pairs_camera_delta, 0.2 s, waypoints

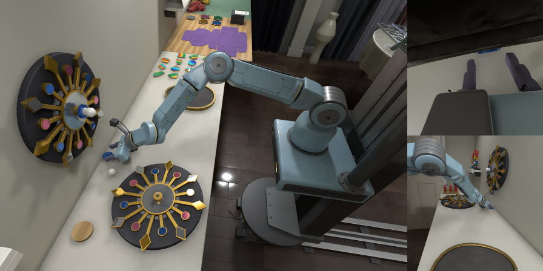R -356 47 866, -89 29 34, -3 73 -68, 50. Base. Camera 1514, 6 -68 -73

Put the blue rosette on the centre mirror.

position x=-4 y=+3 z=+0 rotation rx=+0.0 ry=+0.3 rz=+0.4 | base forward=+0 left=+0 turn_left=+0.0
